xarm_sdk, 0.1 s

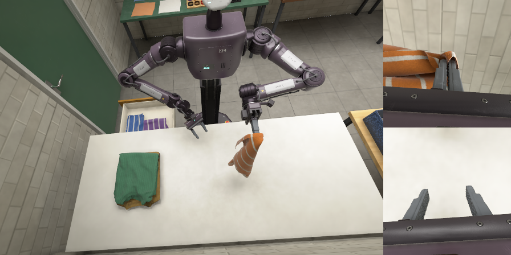R 358 -94 964, 59 46 -66, 62 -79 0, 61. L 556 127 1338, 100 0 -7, 7 -3 100, 2. Base. Camera 844 -85 2014, -45 -6 -89, 3 100 -9
right.set_servo_cartesian([358.1, -94.0, 964.0, -180.0, -48.3, 38.2])
right.set_gripper_position(472)
left.set_servo_cartesian([556.4, 127.5, 1338.1, 94.0, -1.9, 90.1])
left.set_gripper_position(15)
base.move(0.0, 0.0, 0.0)

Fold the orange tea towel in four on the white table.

left.set_servo_cartesian([556.4, 127.4, 1338.2, 93.9, -1.8, 90.1])
left.set_gripper_position(0)
